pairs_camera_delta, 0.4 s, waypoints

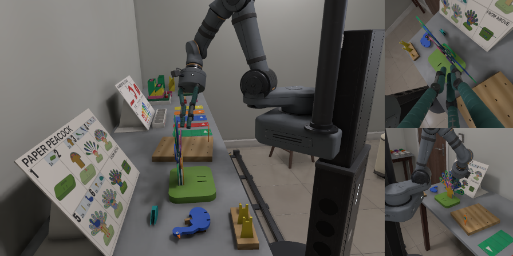R -20 -13 929, -12 96 -25, -99 -12 1, 14. Base. Camera 476, -4 -95 -32

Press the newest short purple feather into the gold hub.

position x=-6 y=+14 z=-14 rotation rx=+0.1 ry=-0.1 rz=-0.5 grip=+1 | base forward=+0 left=+0 turn_left=+0.0
